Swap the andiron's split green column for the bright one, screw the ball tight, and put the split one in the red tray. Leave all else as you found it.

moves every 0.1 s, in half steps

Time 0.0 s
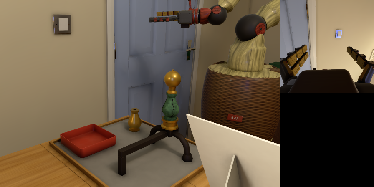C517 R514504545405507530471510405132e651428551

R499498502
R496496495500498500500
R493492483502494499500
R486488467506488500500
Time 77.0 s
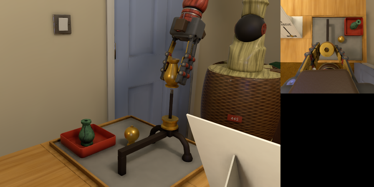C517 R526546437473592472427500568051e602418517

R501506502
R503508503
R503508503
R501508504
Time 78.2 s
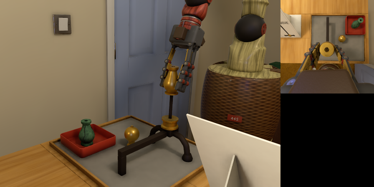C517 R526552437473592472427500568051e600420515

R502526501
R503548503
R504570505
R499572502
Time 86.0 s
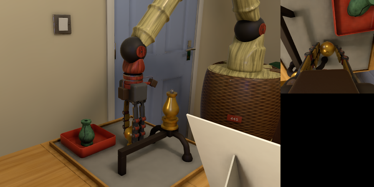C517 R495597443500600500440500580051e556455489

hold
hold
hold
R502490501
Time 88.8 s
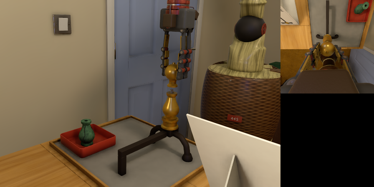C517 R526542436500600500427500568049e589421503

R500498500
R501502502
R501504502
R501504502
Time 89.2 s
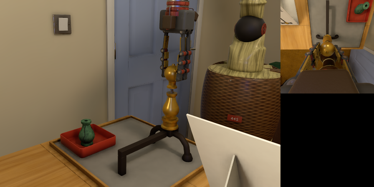C517 R526543436500600500427500568049e589421503

R501504502
R503506503
R503506503
R503506503
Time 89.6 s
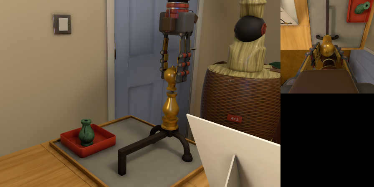C517 R526544436499600500427500568049e588422503

R503510503
R501496502500500500500
hold
hold
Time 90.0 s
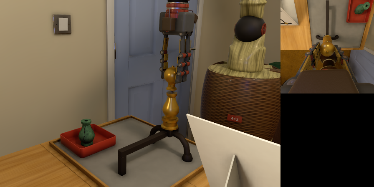C517 R525544436499600500427500568049e588422503

R503496503
hold
hold
hold
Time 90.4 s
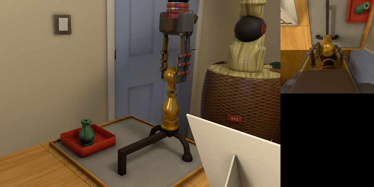C517 R526544436499600500427500568049e589422503

R503496503
R506496505
R506498505
R503502503
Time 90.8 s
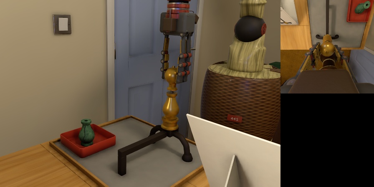C517 R526545437499600500427500568049e589422503

R501504502501500498500
R501506502
R501502502500500500500
hold
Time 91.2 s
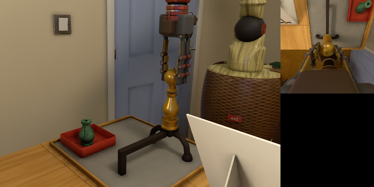C517 R526546437500600500427500568049e588422502

hold
R502500501500520500500
R502500501500544500500
R502500501500570500500
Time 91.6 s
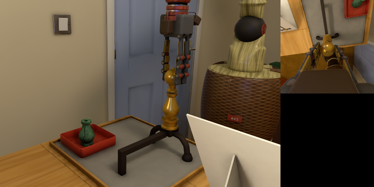C517 R526546437500600500443500582049e588422502

R502500501500588500500
R503500503500598500500
R503500503500600500500
R503500503500600500500
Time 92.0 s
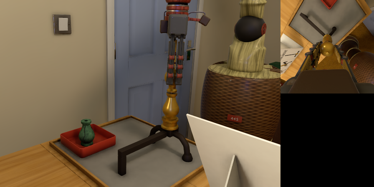C517 R526546436500600500502500600049e588422502

R503500503500600500500
R503500503500600500500
R503500503500600500500
R503500503500598500500
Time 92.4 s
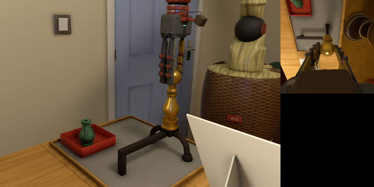C517 R526546436500600500575500567049e588422502

R503500503500598500500
R503500503500600500500
R503500503500600500500
R503500503500600500500
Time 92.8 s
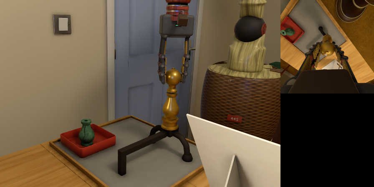C517 R526546436500600500600500509049e588422502

R503500503498596501500
R504500505498580501500
R504500505500558500500
R503500503500532500500
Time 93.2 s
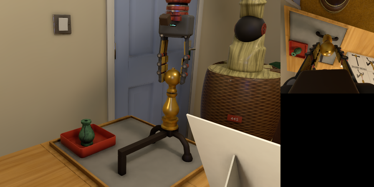C517 R526546436500600500588500453049e588422502

hold
hold
R502496501
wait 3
R503498503500500500513
R503500503
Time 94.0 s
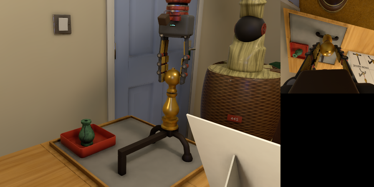C517 R526546436500600500586500449049e588422502

R503500503500498500500
R503500503
R502496501500498500500
R502496501500494500500
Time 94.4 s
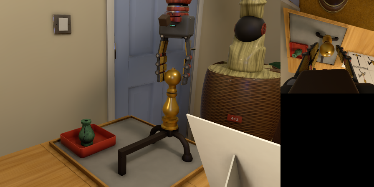C517 R526546437500600500587500451062e588422502

R502496501500480500500
R501498502500460500500
R501498502500430500500
R501496502500408500500
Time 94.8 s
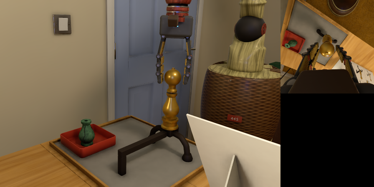C517 R526547437500600500599500487062e588422502

R502496501500398500500
R503496503500396500500
R503496503500394500500
R501496502500396500500
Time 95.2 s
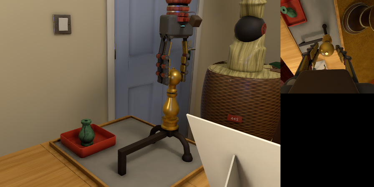C517 R526546437500600500580500560062e588422502

R501498502500396500500
R501498502500396500500
R501496502500396500500
R502496501500394500500
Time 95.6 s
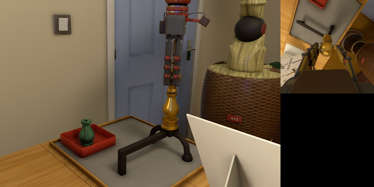C517 R526547437500600500524500597062e588422502

R502496501501394502500
R501498502501396502500
R501498502500396500500
R501498502500396500500
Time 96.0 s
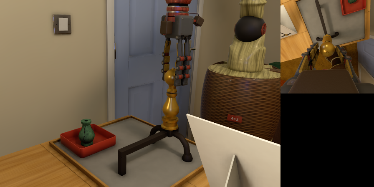C517 R526547437500600500449500586062e588422502

R501496502500396500500
R503496503500396500500
R502496501500396500500
R502496501500396500500
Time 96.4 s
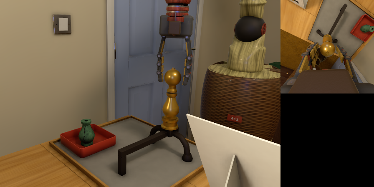C517 R526547437500600500403500526062e588422502

R501496502500394500500
R501498502501394502500
R501498502499396502500
R502496501500396500500
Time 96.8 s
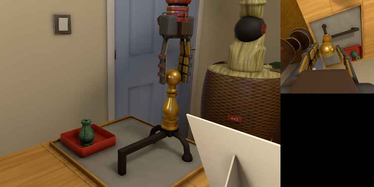C517 R526547437500600500418500442062e588422502

R502496501500396500500
R502498501500396500500
R502498501500396500500
R501496502500396500500
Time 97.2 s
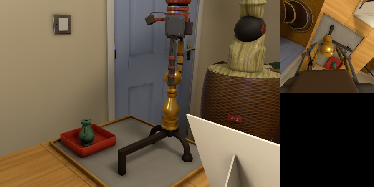C517 R526547436500600500482500402062e588422502

R501496502500394500500
R501496504500398500500
R502496501498418501500
R502496501498440501500
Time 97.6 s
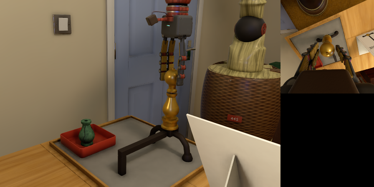C517 R526546436500600500547500412062e588422502

R502496501501468502500
hold
R501498502500500500500
hold
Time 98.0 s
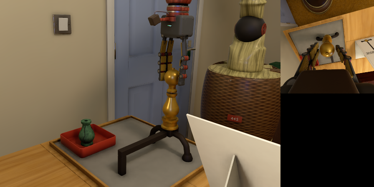C517 R526547437500600500555500417062e588422502

hold
R502496501
hold
R502496501500500500476
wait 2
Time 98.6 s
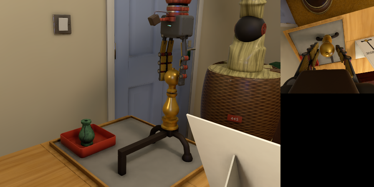C517 R526546437500600500555500417062e588422502

hold
hold
hold
hold
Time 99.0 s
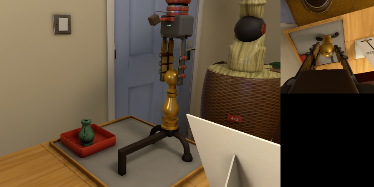C517 R526546437500600500555500417049e588422502

hold
hold
hold
R502498501500510500500
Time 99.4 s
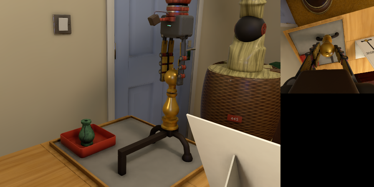C517 R526546437500600500555500417049e588422502

R502498501500532500500
R502498501500558500500
R502498501500584500500
R501498502500600500500
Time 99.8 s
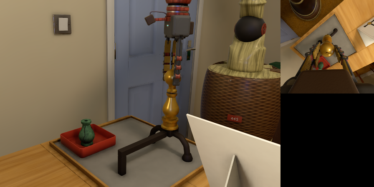C517 R526546436500600500518500402049e588422502

R501498504500604500500
R501498504498604501500
R501498504498604501500
R501498504498606501500
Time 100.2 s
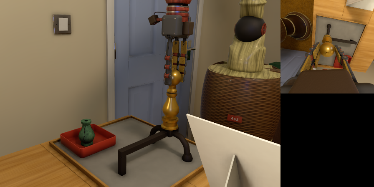C517 R526547436500600500436500423049e588422502

R503498503498606501500
R503498503498604501500
R503498503498604501500
R503498503500604500500
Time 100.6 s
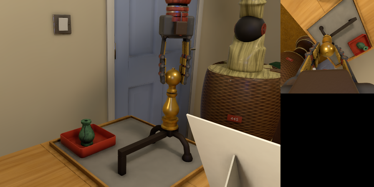C517 R526547436500600500401500490049e588422502

R504498505500606500500
R504498505500606500500
R504498505500604500500
R504498505500604500500
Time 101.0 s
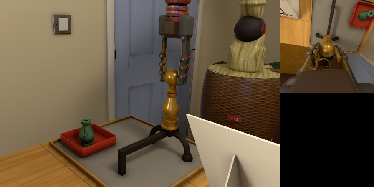C517 R526547436500600500422500562049e588422502

R506498505500604500500
R505498503500604500500
R505498503500606500500
R505498503500606500500
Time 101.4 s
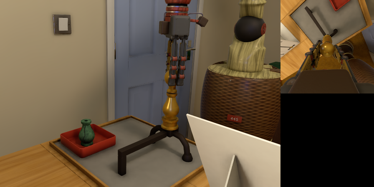C517 R526547436500600500488500599049e588422502

R505498503500604500500
R505498503498604501500
R505498503498604501500
R505498503498604501500
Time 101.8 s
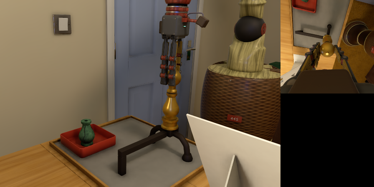C517 R526547437500600501561500579049e587422502

R504498501498606501500
R504498501498606501500
R504498501498604501500
R504498501498604501500
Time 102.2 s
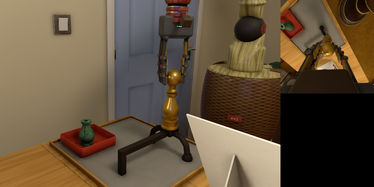C517 R526547437500600500599500514049e587422502

R504498501498604501500
R502498501500594500500
R502498501500574500500
R502498501500546500500
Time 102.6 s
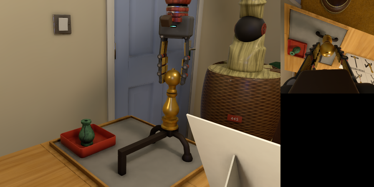C517 R526547437500600500589500454049e587422502

R502498501500520500500
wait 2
R502498501500500500513
R502498501500498500500
hold
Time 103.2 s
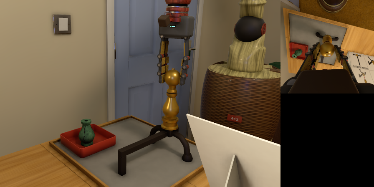C517 R526547437500600500587500450049e587422502

R502498501500498500500
R502496501500498500500
R501496502500494500500
R501496502500480500500
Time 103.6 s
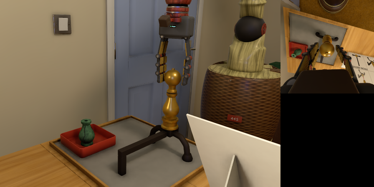C517 R526547437500600500588500452062e587422502

R501496502500460500500
R502496501500430500500
R502496501500408500500
R502496501498398501500
